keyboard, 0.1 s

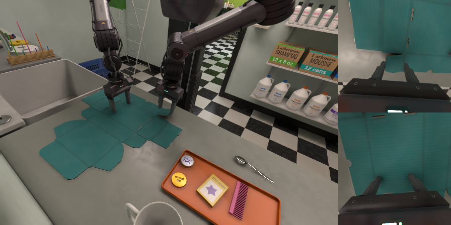R -183 460 608, 10 99 -7, -54 0 -84, 80. L 26 434 577, -6 100 4, -84 -7 54, 51. Base. Camera 475, 6 62 78, 100 -9 0

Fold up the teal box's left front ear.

L> a7 r10 w5 x1
